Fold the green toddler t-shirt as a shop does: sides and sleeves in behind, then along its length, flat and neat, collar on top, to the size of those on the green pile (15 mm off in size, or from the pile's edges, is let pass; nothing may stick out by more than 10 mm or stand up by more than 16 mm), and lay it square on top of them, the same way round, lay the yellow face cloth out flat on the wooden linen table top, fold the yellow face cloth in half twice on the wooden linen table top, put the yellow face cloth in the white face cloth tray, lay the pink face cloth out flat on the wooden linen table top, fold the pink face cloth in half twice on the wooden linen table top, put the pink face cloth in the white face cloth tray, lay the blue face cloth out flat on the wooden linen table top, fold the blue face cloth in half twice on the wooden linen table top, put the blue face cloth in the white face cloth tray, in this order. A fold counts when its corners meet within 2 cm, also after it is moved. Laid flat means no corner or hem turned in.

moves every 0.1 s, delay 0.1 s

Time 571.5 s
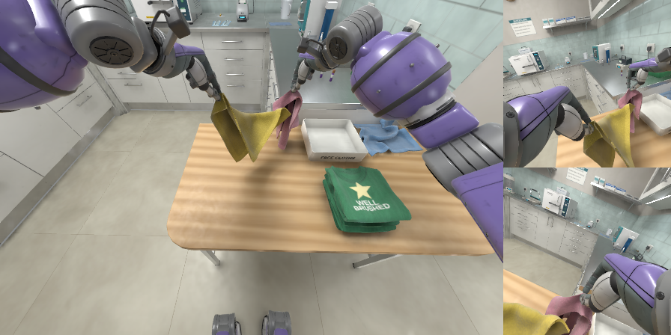C551 R528564382478595520504480598000t516539623i516556624m506545563r490543556e580549291 L474549345541590513501514401000t516456623i516441627m507455563r489457555e388520278 E500552

R492538492504501498500 L500503494
R492541491503502497500 L499503493e497497496
R492540490503502497500 L500503493
R492536490503501498500 L500502493
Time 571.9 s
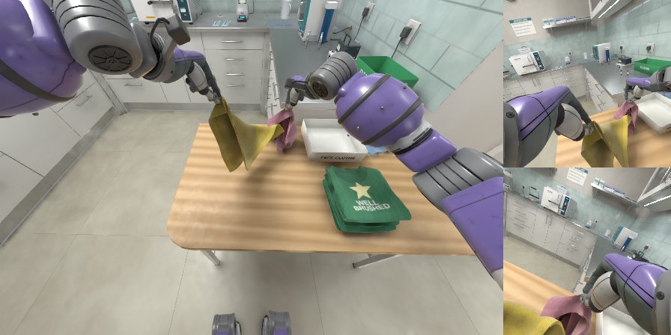C551 R525580379482595525506476597000t516539623i516556624m506545563r490543556e580558287 L474551343541590513501514401000t516456623i516441627m507455563r489457555e387520277 E500552

R491535489503501498500e499518491 L499504493
R491531490e497515493 L499503493
R491528490500502499500e496514493 L498503493
R491526489e495513493 L498502493
